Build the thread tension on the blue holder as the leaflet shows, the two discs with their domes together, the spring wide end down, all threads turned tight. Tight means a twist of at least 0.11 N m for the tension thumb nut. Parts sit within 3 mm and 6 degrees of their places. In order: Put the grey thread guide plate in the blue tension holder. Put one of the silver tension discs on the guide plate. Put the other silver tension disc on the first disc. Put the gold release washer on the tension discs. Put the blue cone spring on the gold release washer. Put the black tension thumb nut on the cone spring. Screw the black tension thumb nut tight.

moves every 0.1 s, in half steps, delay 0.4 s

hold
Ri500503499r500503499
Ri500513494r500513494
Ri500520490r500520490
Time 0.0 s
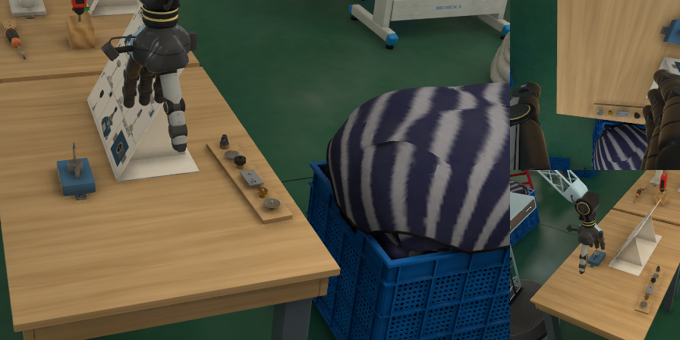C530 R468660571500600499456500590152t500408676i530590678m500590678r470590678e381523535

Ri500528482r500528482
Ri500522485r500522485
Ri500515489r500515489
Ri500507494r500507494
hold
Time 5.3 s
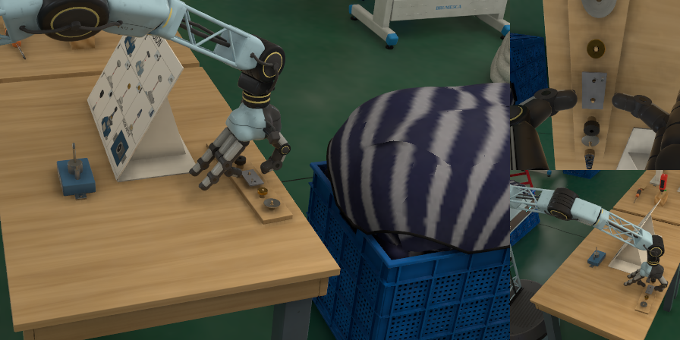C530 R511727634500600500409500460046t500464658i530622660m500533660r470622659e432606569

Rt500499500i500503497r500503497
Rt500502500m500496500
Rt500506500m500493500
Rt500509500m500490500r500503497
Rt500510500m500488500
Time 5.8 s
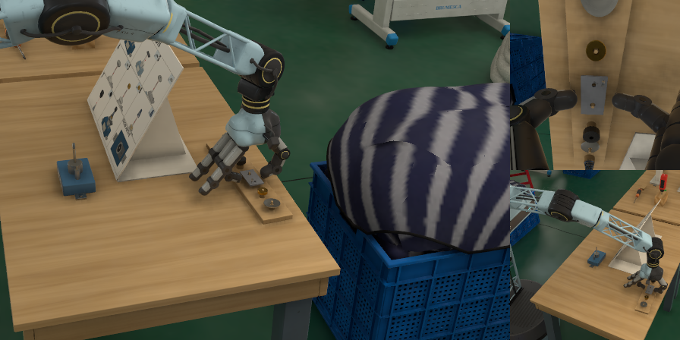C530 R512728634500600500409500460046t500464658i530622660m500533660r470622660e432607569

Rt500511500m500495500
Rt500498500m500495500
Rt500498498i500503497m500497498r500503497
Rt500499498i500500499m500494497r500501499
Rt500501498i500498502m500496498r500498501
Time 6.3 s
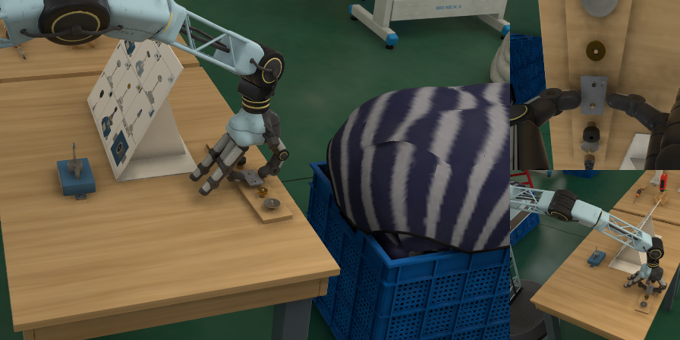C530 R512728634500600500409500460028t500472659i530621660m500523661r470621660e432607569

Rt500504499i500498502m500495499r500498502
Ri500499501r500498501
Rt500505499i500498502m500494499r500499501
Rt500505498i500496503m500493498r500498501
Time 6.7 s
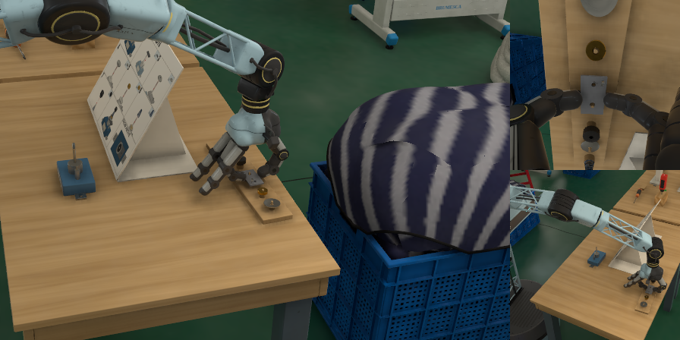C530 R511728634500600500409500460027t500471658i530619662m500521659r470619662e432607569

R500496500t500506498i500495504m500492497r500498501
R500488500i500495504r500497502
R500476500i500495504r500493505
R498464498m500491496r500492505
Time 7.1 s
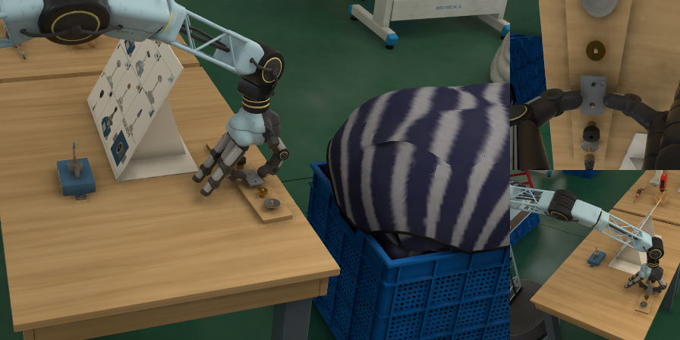C530 R512728634500600500409500460026t500472658i530616664m500521660r470613667e432607569

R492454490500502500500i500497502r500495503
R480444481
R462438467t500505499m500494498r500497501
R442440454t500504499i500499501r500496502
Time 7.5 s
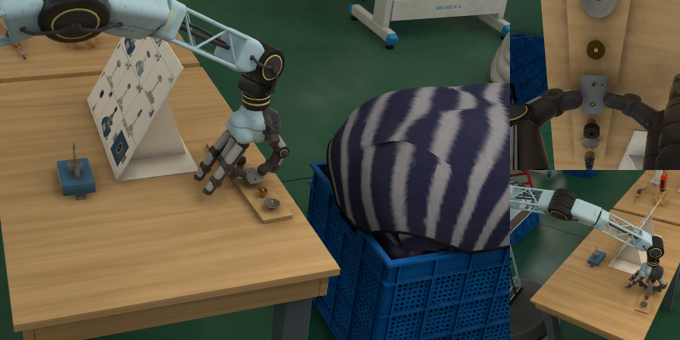C530 R512724634500600500409500460026t500472658i530610669m500521661r470609670e431603568

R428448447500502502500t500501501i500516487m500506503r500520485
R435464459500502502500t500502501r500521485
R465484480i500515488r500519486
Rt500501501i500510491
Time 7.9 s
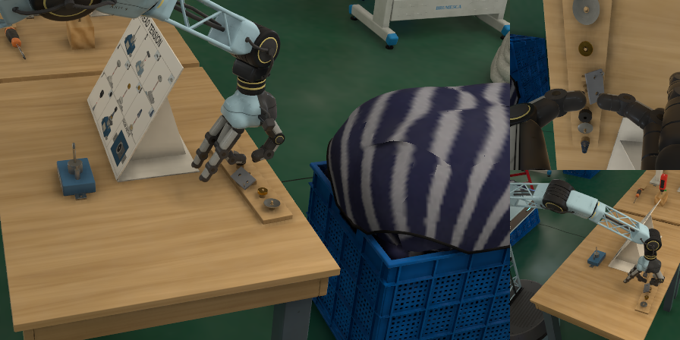C530 R506713629501600500408501461011t500477657i530608670m500512657r470603673e428586560

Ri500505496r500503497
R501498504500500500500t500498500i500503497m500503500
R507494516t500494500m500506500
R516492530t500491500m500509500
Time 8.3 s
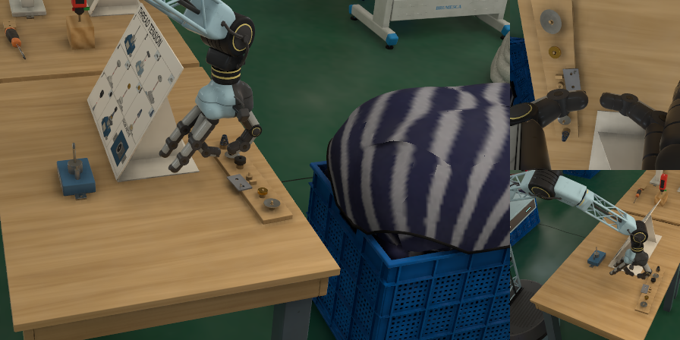C530 R496707622501600500408501461015t500479657i530621661m500518660r470623659e425576554

R525492544t500488502m500511501
R531496556t500489500m500511500
R536506567500498500500t500492500m500507500
R537522572
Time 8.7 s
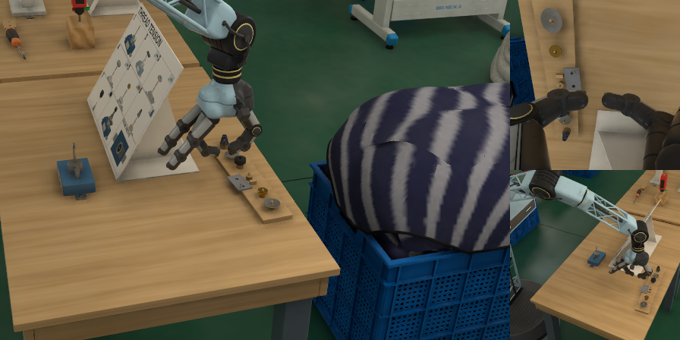C530 R496706623501600500408501461019t500478658i530624658m500520660r470624657e425576555

R535544565500498500500
R526558549
R518564531
R509556514
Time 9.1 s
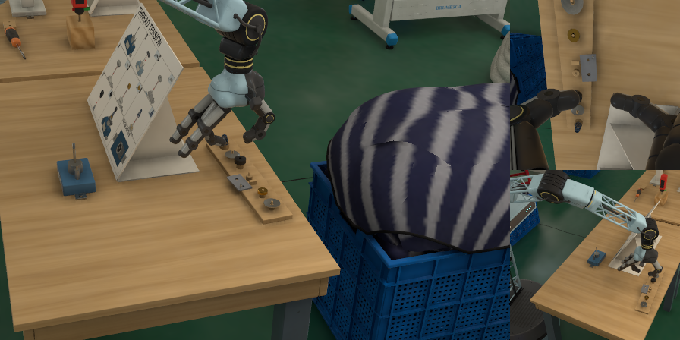C530 R503706637500600500408500461044t500466658i530625657m500533660r470624657e427589568

R503544505
R502530500
R500514500
hold
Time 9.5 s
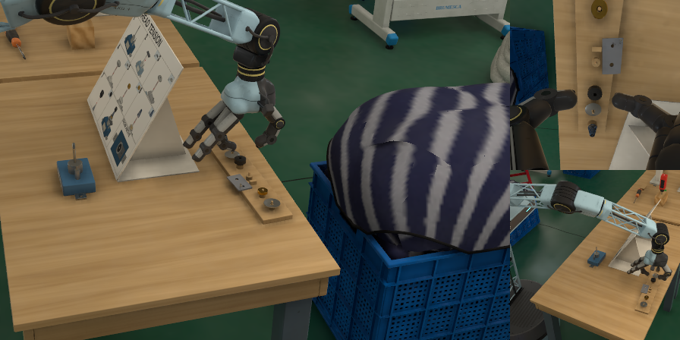C530 R508716646499600500408499460046t500464658i530625657m500533660r470624657e429602575

hold
hold
R500514500
R500526498500498500500
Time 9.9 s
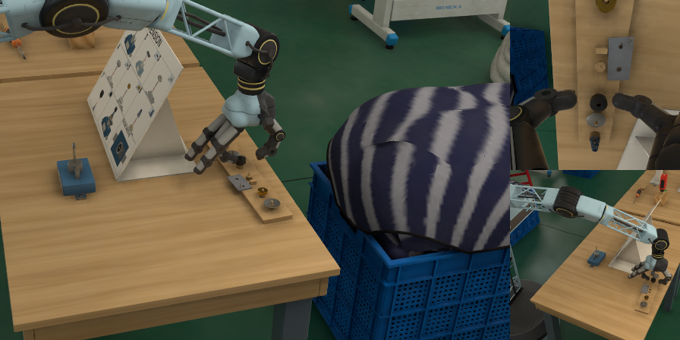C530 R509723646500600500408500460046t500464658i530625657m500533660r470624657e429607577

R500532498
R500526500
R500518500
R500512498
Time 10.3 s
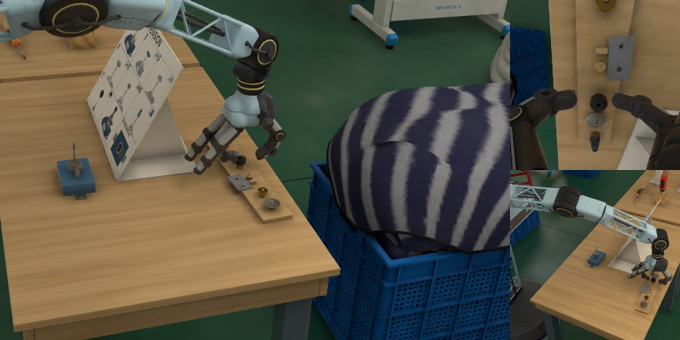C530 R508725646500600500408500460046t500464658i530625657m500533660r470624657e429609577

R502506492
R503502486
R506500483
R508500481
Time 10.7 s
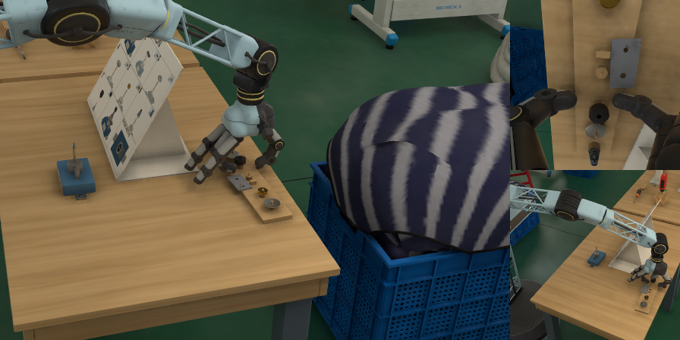C530 R509730646500600500409500459046t500464658i530625657m500533660r470624657e430612578

R508500481
R508500481m500501501
R508500481
R508500483
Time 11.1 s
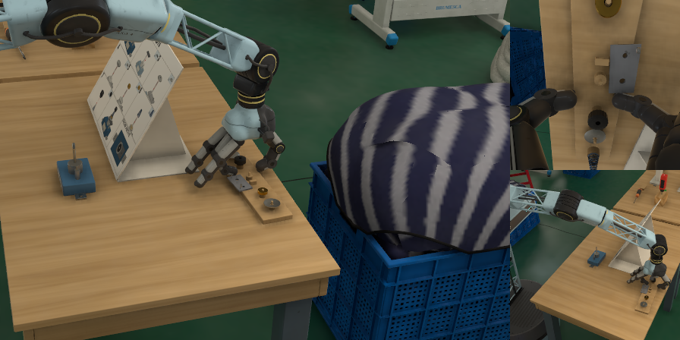C530 R510730644500600500409500459045t500464658i530625657m500533660r470624657e430611576

R508500483
R506498483
R503488486m500501500
R498476489500498498500m500501500
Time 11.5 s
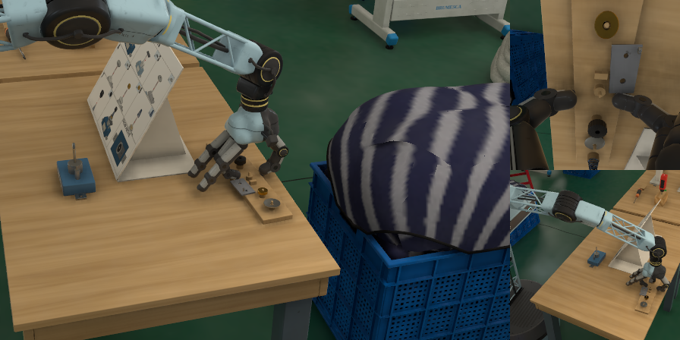C530 R511730640500600500409500459046t500464658i530625657m500533660r470624657e431611574

R494464482500496500500
R488464469500494500500
R487472458500494500500m500499500
R483482455500496500500
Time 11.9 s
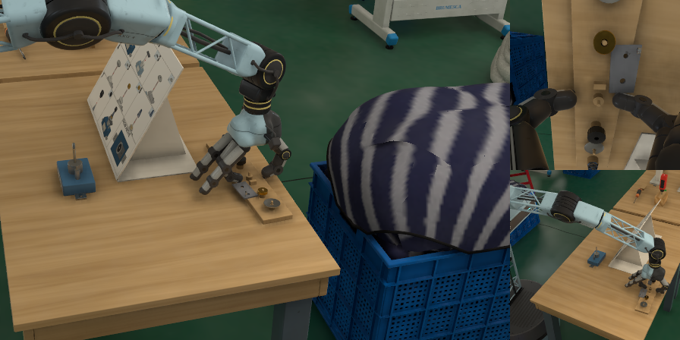C530 R512729637500600500409500459046t500464658i530625657m500534660r470624657e431610572

R486492462500496502500
R490498469
R495500485
hold
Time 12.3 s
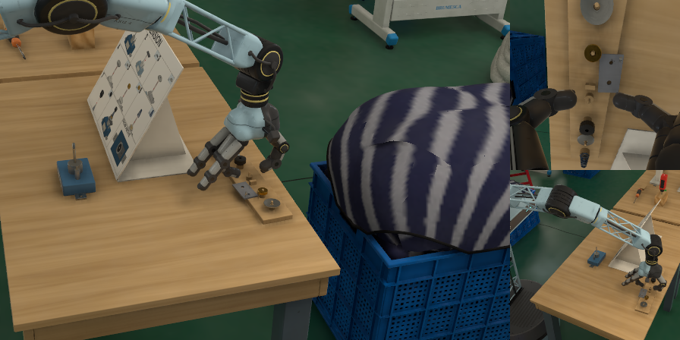C530 R511723631501600500410501456047t500464658i530625657m500534660r470624657e431600566

hold
hold
R498516498
R498532498
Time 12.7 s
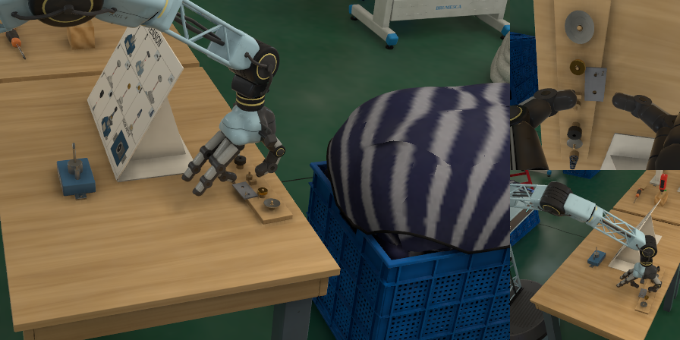C530 R508722625500600500411500454046t500464658i530625657m500533660r470624657e431596560

R498542500
R500536500
R500526500
R498518498
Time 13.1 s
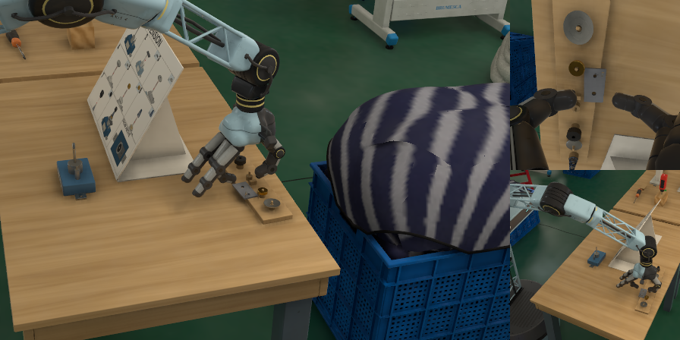C530 R508725624500600500411500454046t500464658i530625657m500533660r470624657e432598561

hold
R498506500
hold
Rt500500501m500498500
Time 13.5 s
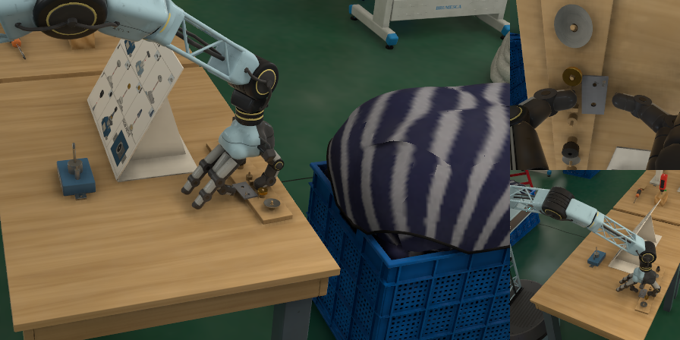C530 R508731625500600500411500454046t500464657i530625657m500533660r470624657e432601561

Rt500504501m500495500
Rt500507501m500491500
Rt500510501m500489500
Rt500512501m500489500
Rt500510501m500495500
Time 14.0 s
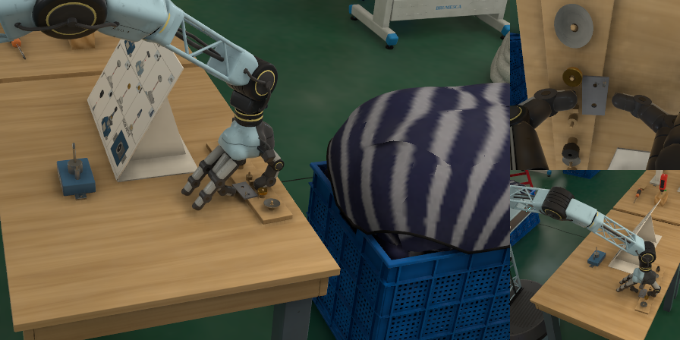C530 R508731625501600500411501454044t500465657i530625657m500532660r470624657e432601561

Rt500497500m500499499
R497508497t500498499i500498502m500495497r500498502
Rt500498498i500493506m500493496r500496504
Rt500501500m500493498r500494505
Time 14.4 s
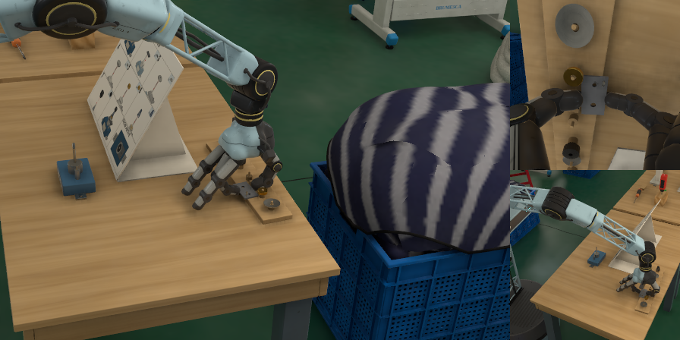C530 R509730625501600500411501454027t500473658i530625657m500523661r470624657e432601561

Ri500492506r500492506
Ri500492506r500492506
Rt500502500i500492506r500493505
R498504500i500493505r500494504
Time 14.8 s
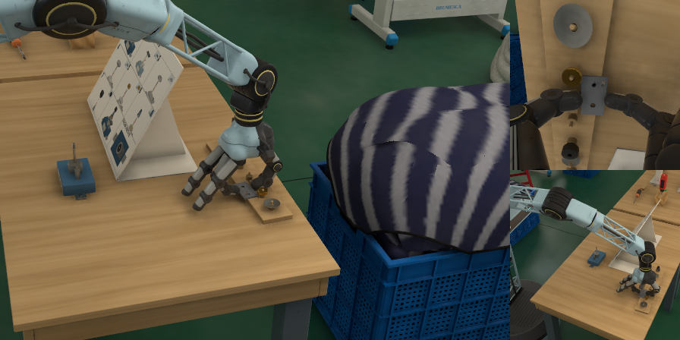C530 R508731624500600500411500454027t500471656i530621660m500522660r470622659e432601561

R495498497i500495503r500494504
R489490495
R489476495
R489460495500502500500t500505499i500499501m500494498r500498502
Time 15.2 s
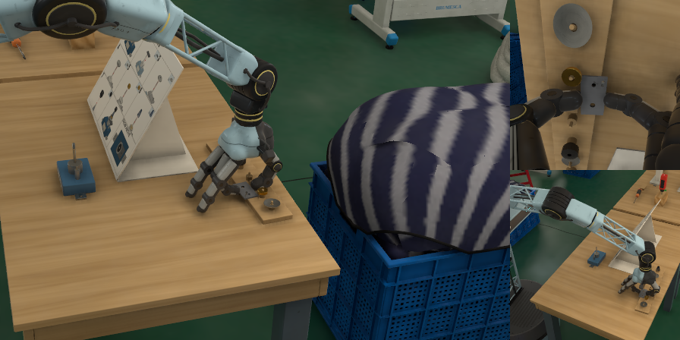C530 R508731624500600500411500454027t500471657i530612667m500522660r470613666e432601561

R485440493i500496502m500493498r500496503
R474430488500502500500t500506498i500494504m500492497r500493504
R452424483500502500500t500507497i500493504m500491496
R429428478500504502500i500492504r500494503e468406460
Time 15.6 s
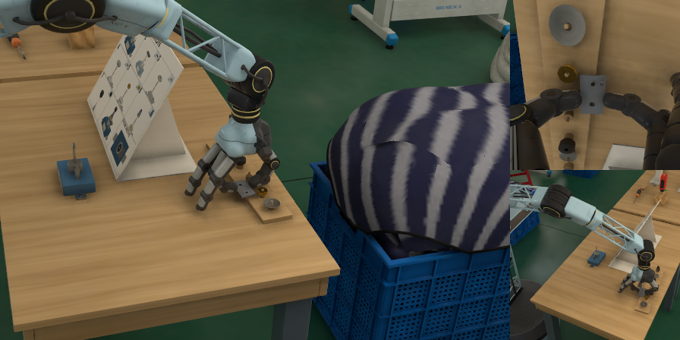C530 R506728624500600500411500454026t500471658i530608669m500520660r470609669e432598560

R413436479500504502500r500493503
R402450482500504502500i500495502r500494503
R393462491500504502500
R390470498
